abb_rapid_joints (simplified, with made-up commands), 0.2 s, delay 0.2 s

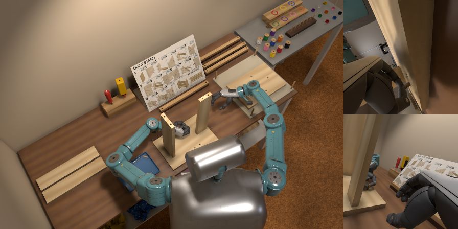R joints 97 22 -114 36 2 74 103, 616 -109 912, -28 56 -78, 36 82 45, 39, tips 16 20 124, 21 73 125, 4 74 126. L joints 62 43 -66 91 131 -48 -156, 537 63 856, 60 -70 -38, 77 64 3, 0, tips 18 -37 106, 19 -54 108, 7 -46 62. Torso joints 226. Base. Camera -297 182 2397, 51 -2 -86, -7 -100 -2
T_ROB_R: MoveAbsJ [97.0,22.4,-113.6,36.1,1.6,73.6,103.5], v10, fine, tool0;
T_ROB_R: g_MoveTo 38.6;
T_ROB_R: Set_thumb [15.6,19.8,124.5];
T_ROB_R: Set_index [21.2,73.1,125.3];
T_ROB_R: Set_middle [3.8,73.6,125.6];
T_ROB_L: MoveAbsJ [62.1,43.4,-65.7,90.6,131.0,-47.9,-155.7], v10, fine, tool0;
T_ROB_L: g_MoveTo 0.0;
T_ROB_L: Set_thumb [17.8,-37.3,106.3];
T_ROB_L: Set_index [19.0,-53.7,108.2];
T_ROB_L: Set_middle [6.6,-45.5,62.5];
Set_torso [226.1];
Set_base [0.0,0.0,0.0];

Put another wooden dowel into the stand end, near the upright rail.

T_ROB_R: g_MoveTo 38.7;
T_ROB_R: Set_thumb [15.4,19.9,124.5];
T_ROB_R: Set_index [21.2,73.5,125.8];
T_ROB_L: MoveAbsJ [61.7,43.8,-65.5,90.8,131.0,-48.0,-156.0], v20, fine, tool0;
T_ROB_L: Set_thumb [17.9,-46.4,102.3];
T_ROB_L: Set_index [21.8,-40.8,98.2];
T_ROB_L: Set_middle [6.6,-45.6,62.4];
Set_base [0.0,-0.2,0.0];
